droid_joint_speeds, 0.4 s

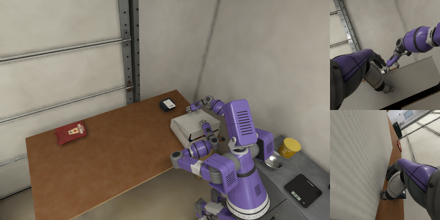R joints 89 31 -40 52 82 -66 -84, 701 -226 103, 42 -4 -91, 20 98 5, 43, tips 15 18 124, 21 75 125, 4 76 125, -12 76 122. L joints 85 16 -87 130 161 88 -91, 444 -132 198, 57 -42 -71, -74 10 -66, 64, tips 15 -7 124, 21 -86 126, 4 -86 125, -13 -87 121. Torso joints 407. Base. Camera -147 821 1390, 54 -46 -70, -59 -80 8

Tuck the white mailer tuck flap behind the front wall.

[0.00, 0.00, 0.00, 0.00, 0.00, 0.00, 0.00, 0.54, 0.000, 0.000, 0.001, 0.001, 0.002, 0.003, 0.000, 0.000, 0.000, 0.000, 0.000, 0.000, -0.04, 0.02, -0.04, -0.02, -0.06, -0.03, 0.03, 0.50, 0.000, 0.000, 0.000, 0.000, 0.000, 0.000, 0.000, 0.000, 0.000, 0.000, 0.000, 0.000, 0.000, 0.000, 0.000, 0.000]
